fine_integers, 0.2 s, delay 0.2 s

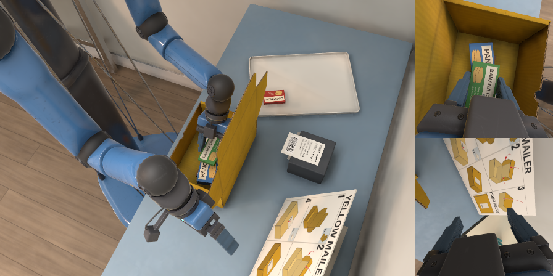R 572 -319 298, 51 -10 -85, 82 -23 52, 94. L 413 -42 81, -1 -45 -89, -100 0 1, 54. Base. Camera 711 -476 1123, -27 40 -88, 90 42 -10
57216,-31910,29795,21279,16357,4950,9400,41330,-4174,8085,19569,-19567,4602,5437,0,0,0

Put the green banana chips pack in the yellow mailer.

57209,-31891,29804,21277,16356,4952,9400,41286,-4135,6394,19580,-19618,4695,7437,6,1,0
